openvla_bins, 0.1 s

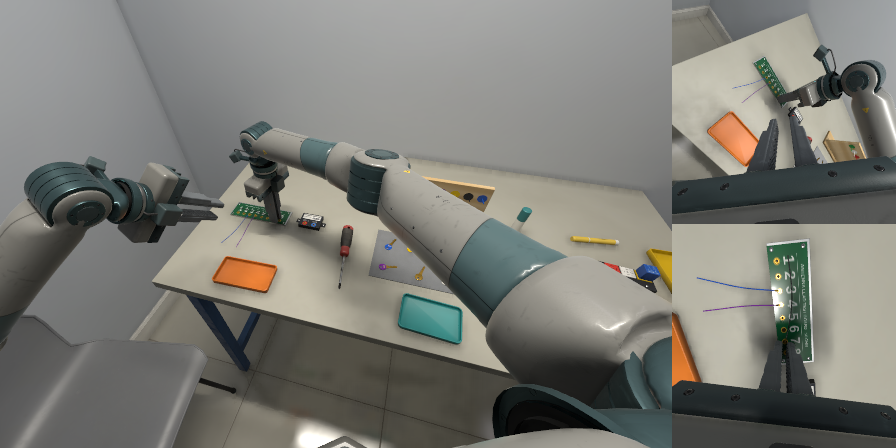R -184 -22 878, 0 69 72, 48 -63 61, 8. L -264 -31 622, 31 2 95, 52 -84 -16, 20. Camera 1441, 0 -69 -72

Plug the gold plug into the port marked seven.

129 122 120 133 125 130 31 128 128 128 128 128 128 40
